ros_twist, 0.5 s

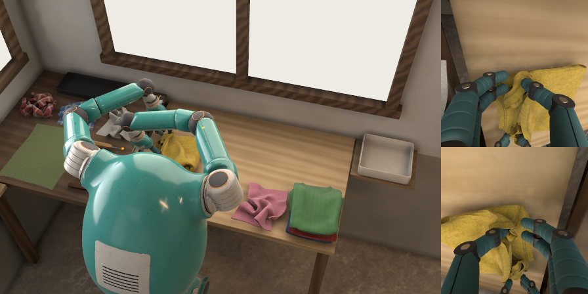R 373 172 803, 12 -21 -97, -2 98 -21, 19, tips 0 -19 146, 12 17 147, -12 18 147. L 533 173 805, -3 -27 -96, -4 -96 27, 19, tips 0 19 146, 12 -17 147, -12 -17 147. Base. Camera -823 -537 2407, 63 21 -75, 30 -95 -2

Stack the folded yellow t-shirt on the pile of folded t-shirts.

right_twist: {linear: {x: 0.002, y: -0.048, z: 0.083}, angular: {x: 0.19, y: -0.05, z: -0.02}}
right_gripper: {position: 0.022}
right_thumb: {thumb_x: 0.000, thumb_y: -0.002, thumb_z: 0.000}
right_index: {index_x: 0.000, index_y: 0.002, index_z: 0.000}
right_middle: {middle_x: 0.000, middle_y: 0.002, middle_z: 0.000}
left_twist: {linear: {x: -0.001, y: -0.028, z: 0.082}, angular: {x: 0.12, y: -0.04, z: -0.42}}
left_gripper: {position: 0.022}
left_thumb: {thumb_x: 0.000, thumb_y: 0.002, thumb_z: 0.001}
left_index: {index_x: 0.000, index_y: -0.002, index_z: 0.000}
left_middle: {middle_x: 0.000, middle_y: -0.004, middle_z: 0.000}
cmd_vel: {linear: {x: 0.000, y: 0.000}, angular: {z: 0.000}}
